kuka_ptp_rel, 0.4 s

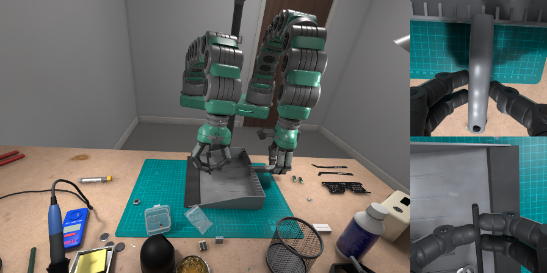R joints -17 25 -3 2 -4 30 99, 825 60 858, 15 -3 -99, 24 -97 7, 0, tips 0 -10 129, 12 7 130, -12 7 130. L joints -4 18 6 14 -8 24 12, 737 259 857, 0 0 -100, -96 -27 0, 16, tips 0 17 145, 12 -16 146, -12 -16 146. Camera 1266 128 1214, -86 -17 -48, -23 97 7

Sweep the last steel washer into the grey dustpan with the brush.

R: PTP_REL {A1 0.07, A2 -0.36, A3 0.02, A4 0.23, A5 -0.06, A6 -0.13, A7 -0.13}
L: GRIP(0.9)
